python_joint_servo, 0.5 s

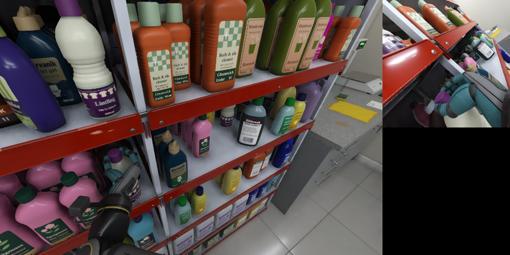R joints -94 8 -1 111 75 -70 37, 213 483 1270, 42 90 10, 91 -42 -4, 24, tips 13 20 105, 20 56 105, 6 57 106. Torso joints 585. Base. Head 23 36. Camera 19 194 1572, 74 31 -59, 39 -92 0
arm.servo_j([-1.644, 0.136, -0.014, 1.932, 1.304, -1.229, 0.650])
arm.gripper.move(0.024)
arm.move_thumb(0.013, 0.020, 0.105)
arm.move_index(0.020, 0.056, 0.105)
arm.move_middle(0.006, 0.057, 0.106)
torso.move(0.585)
base.move(0.000, 0.000, 0.000)
head.move(0.397, 0.636)

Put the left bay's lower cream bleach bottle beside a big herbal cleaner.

arm.servo_j([-1.654, -0.094, 0.026, 2.193, 1.367, -1.347, 0.650])
arm.gripper.move(0.010)
arm.move_thumb(0.017, 0.039, 0.099)
arm.move_index(0.019, 0.048, 0.103)
arm.move_middle(0.005, 0.047, 0.102)
